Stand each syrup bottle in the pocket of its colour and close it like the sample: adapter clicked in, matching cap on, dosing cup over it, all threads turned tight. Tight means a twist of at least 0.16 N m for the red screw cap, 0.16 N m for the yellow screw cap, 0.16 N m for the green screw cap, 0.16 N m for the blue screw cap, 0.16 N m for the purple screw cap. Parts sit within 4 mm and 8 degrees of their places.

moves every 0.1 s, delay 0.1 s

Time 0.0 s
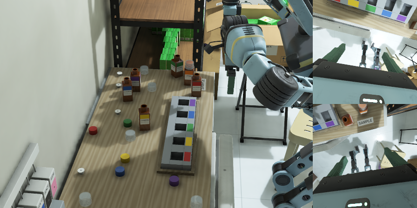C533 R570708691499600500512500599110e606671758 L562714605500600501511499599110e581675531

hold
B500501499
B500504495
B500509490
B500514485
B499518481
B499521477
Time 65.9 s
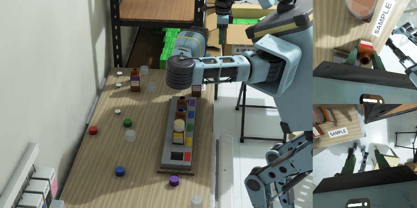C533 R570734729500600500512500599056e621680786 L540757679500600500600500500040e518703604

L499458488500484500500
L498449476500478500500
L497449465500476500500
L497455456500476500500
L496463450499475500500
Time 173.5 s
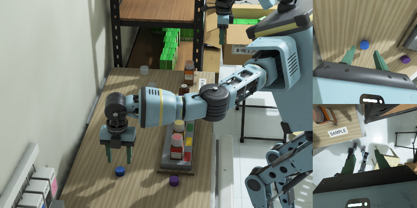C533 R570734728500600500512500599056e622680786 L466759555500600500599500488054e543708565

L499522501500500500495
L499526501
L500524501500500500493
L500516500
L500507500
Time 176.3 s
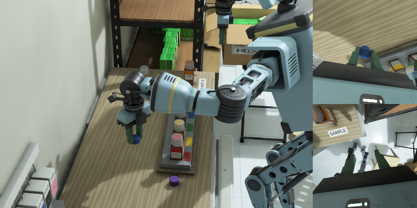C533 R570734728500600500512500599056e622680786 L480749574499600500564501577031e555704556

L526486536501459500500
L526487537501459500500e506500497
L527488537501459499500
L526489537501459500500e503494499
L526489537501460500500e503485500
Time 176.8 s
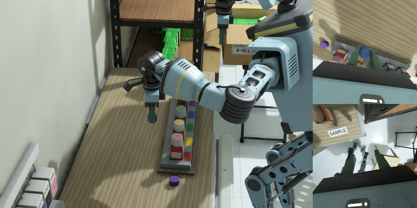C533 R570734728500600500512500599056e622680786 L495740593499600499492501600031e560702554

L527491537501460500500e502480502
L527492537501459500500e501479503
L527493538501459500500e499477505
L527494539501459500500e497474508
L528496538501459500500e497471510
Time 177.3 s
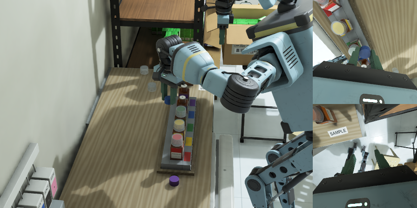C533 R570734728500600500512500599056e622680786 L512735615499600499419500559031e560689556

L524499534501464500500e497471511
L519501527501472499500e494481510
L511502516501483499500
L504501507
L501501501501499500500
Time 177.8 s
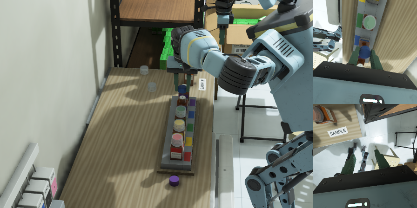C533 R570734728500600500512500599056e622680786 L522735628500600499401500512031e558681560

L500500500
L500500500
L500507503
L500515506
L500516505
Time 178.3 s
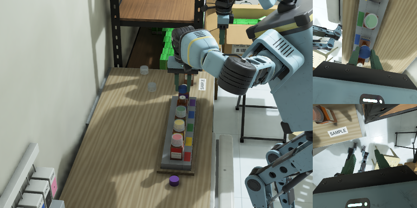C533 R570734728500600500512500599056e622680786 L522736629500600500401500512031e558681560

L500512503
L501508501
L501506500
L500504500
L500504500
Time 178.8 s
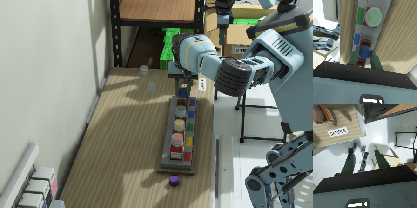C533 R570734728500600500512500599056e622680786 L523742630500600500401500512031e556683561

L500504500
L500504500
L500504500
L500504500
hold
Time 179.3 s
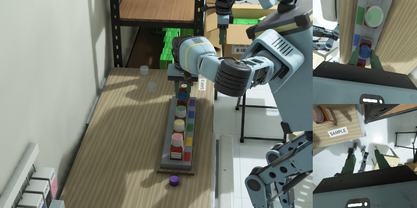C533 R570734728500600500512500599056e622680786 L523744630500600500401500512031e556683561

hold
L500501500500523500500
L499501500500547499500
L499501500499555499500
L500501500500556499500e496513498
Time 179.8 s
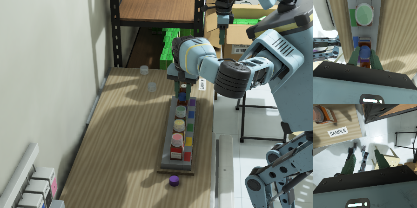C533 R570734728500600500512500599056e622680786 L522745630500600500411500545031e555685560

L500501500500556500500
L500501500500555500500
L500501500499555499500
L500501500499556499500
L500501500500556500500
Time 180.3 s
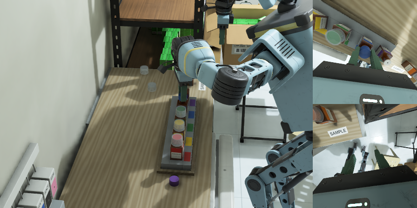C533 R570734728500600500512500599056e622680786 L522745631500600500506500600031e553691560

L500501499500555500500e499507499
L500501500499555500500
L500501500499556500500
L500501500500556500500
L501501499500555500500
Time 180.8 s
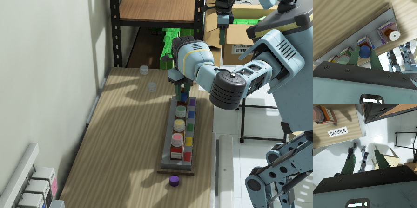C533 R570734728500600500512500599056e622680786 L522745631500600500585500552031e553694560

L501501500500555500500
L500501500499556500500
L500501500499556499500
L500501499500555499500e500504499
L500501499500555500500
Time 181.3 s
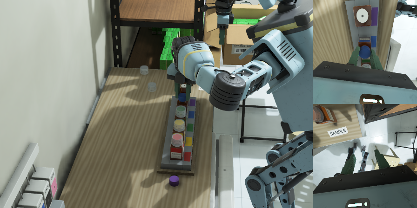C533 R570734728500600500512500599056e622680786 L523745631500600500582500442031e553695559

L501501499500556500500
L500501499500556499500
L500501499500556499500
L500501499500556499500
L500501500500555500500
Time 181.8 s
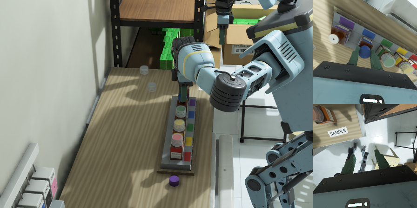C533 R570734728500600500512500599056e622680786 L523745630500600500500500400031e553695559

L500501500499555500500e498505500
L500501500499552499500
L500501499500532499500
L500501499500511499500
hold
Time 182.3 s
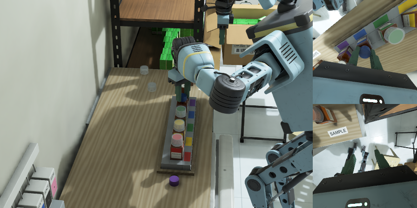C533 R570734728500600500512500599056e622680786 L523746630500600500421500439031e553696559

hold
L500500500500500500515
hold
hold
hold
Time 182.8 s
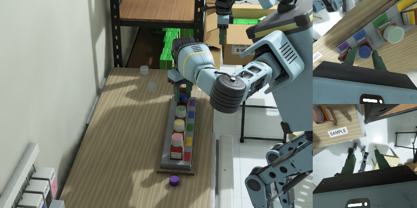C533 R570734728500600500512500599056e622680786 L523746630500600501420500440046e553696559

L500500500500496500500
L500500500500476500500
L500500500500455500500
L500500500500446500500e499502501
L500500500499445500500
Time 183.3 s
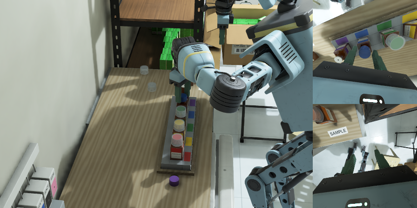C533 R570734728500600500512500599056e622680786 L523746630500600500455500411046e553696559

L500500500499444501500
L500500500500444501500
L500500500500444501500
L500500500500444500500
L500500501500444500500
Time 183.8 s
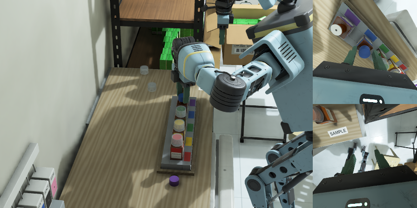C533 R570734728500600500512500599056e622680786 L523746630500600500548500412046e553695559

L499500501500444501500e499501500
L500500500500445501500
L500500500500445500500
L500500500500444500500
L500500500500444500500
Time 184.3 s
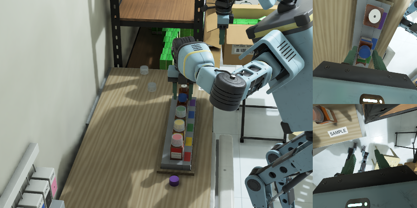C533 R570734728500600500512500599056e622680786 L523746630500600500600500499046e553694559

L500500500500444501500
L500500500500444501500
L500500500500444500500e501498499
L500500500500444500500
L500500500500444501500
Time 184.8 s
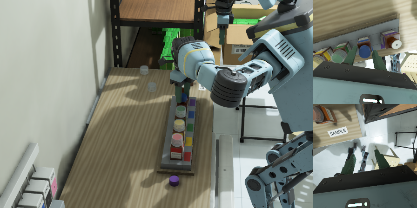C533 R570734728500600500512500599056e622680786 L523746630500600500549500587046e553692560

L500500500500445501500
L500500500500445500500
L500500500500444500500e502495499
L500500500500444501500
L500500500500444501500
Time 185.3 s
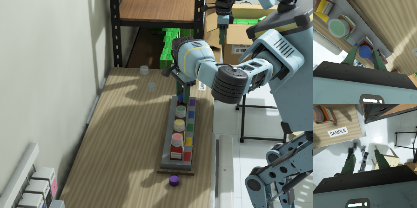C533 R570734728500600500512500599056e622680786 L523746630500600500447500585046e554689560

L500500500500444500500
L500500500500448500479
L500500500500468501500
hold
hold
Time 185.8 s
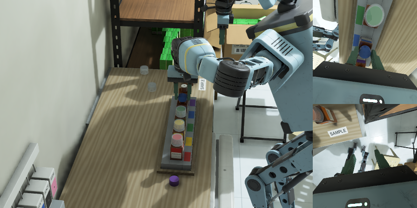C533 R570734728500600500512500599056e622680786 L523746630500600500400500510032e555684561

L500500500500504500500e499505499
L500500500500524500493
L500500500500545499504
L500500500500554499500
L500500500500556499500
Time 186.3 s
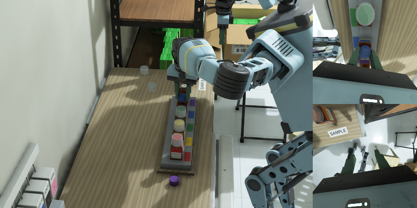C533 R570734728500600500512500599056e622680786 L522746630500600500415500552031e554687560

L500500500500557499500
L500500500500557499500e498509498
L501500500500556499500
L501501500500556499500
L501501500500556499500
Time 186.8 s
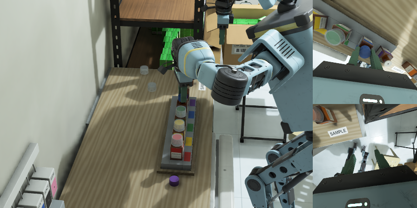C533 R570734728500600500512500599056e622680786 L522746630500600500495500600031e554690560

L501500500500556499500
L501500500500557499500e497508501
L500500500500557499500
L500500500499556499500
L501500500499556499500
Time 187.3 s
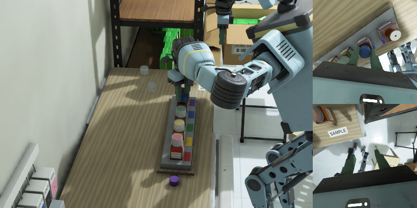C533 R570734728500600500512500599056e622680786 L522746631500600500586500552031e553693559

L501500499500556499500
L500500499500556499500
L500500500500557500500
L500501500500557500500
L500501499499556500500e498506500
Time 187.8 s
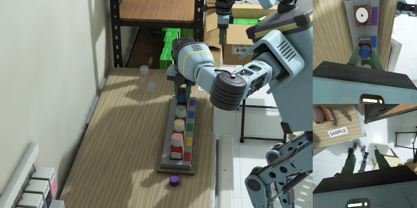C533 R570734728500600500512500599056e622680786 L522746631500600501586500449031e553694559

L500500499499556500500
L500500499499556499500
L500500499499556499500
L500500499500557500500
L500500499500557500500
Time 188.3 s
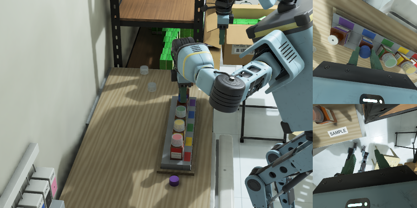C533 R570734728500600500512500599056e622680786 L522746631500600500497500400031e552696559

L500500500499556500500
L500500500499552500500
L500500500500533500500
hold
hold
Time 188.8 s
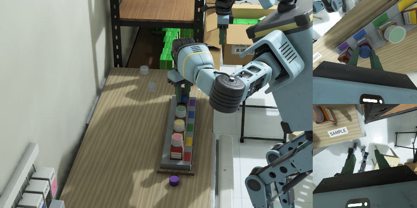C533 R570734728500600500512500599056e622680786 L523747631500600500418500443031e552696559

hold
L500500500500500500515
hold
hold
hold
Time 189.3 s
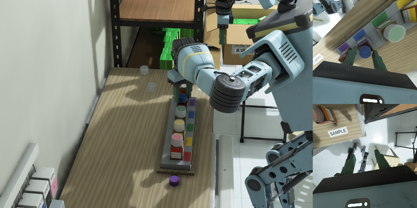C533 R570734728500600500512500599056e622680786 L523747630500600500417500444046e553696559

L500500500499488500500e498505500
L500500500500466500500
L500500500500450500500
L500500499500446500500
L500500500500446501500
